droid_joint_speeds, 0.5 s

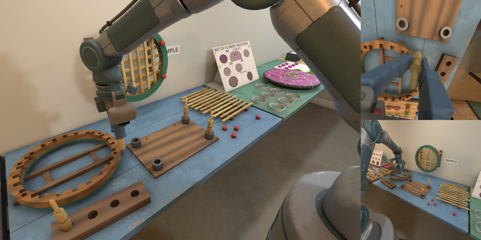R joints -34 42 78 0 60 -57, 566 365 157, -1 0 -100, -100 -2 1, 20. Torso joints 160. Base. Camera 60 455 516, 71 -45 -54, -53 -85 0

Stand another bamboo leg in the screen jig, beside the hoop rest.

[0.28, 0.21, -0.25, 0.00, 0.05, -0.28, 0.88, 0.000, 0.000, 0.000, 0.000]
